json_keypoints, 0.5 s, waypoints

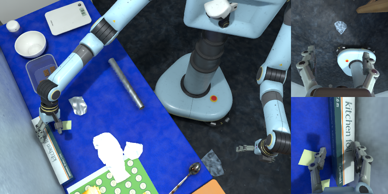R 614 -600 44, 53 -8 -84, 63 -62 46, 67. L 492 242 36, -4 0 -100, 0 -100 0, 104. Camera 795 -134 1070, -39 -10 -91, -24 97 -1
{"right": {"points": [551.0, -589.4, 145.4, 586.9, -572.4, 24.1, 641.9, -626.8, 64.0]}, "left": {"points": [497.8, 241.6, 155.6, 492.5, 179.5, 35.8, 492.3, 303.5, 35.7]}}

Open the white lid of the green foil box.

{"right": {"points": [539.1, -578.7, 142.9, 574.7, -561.4, 21.7, 629.4, -615.4, 60.7]}, "left": {"points": [497.7, 241.3, 155.5, 492.5, 179.3, 35.6, 492.2, 303.3, 35.6]}}
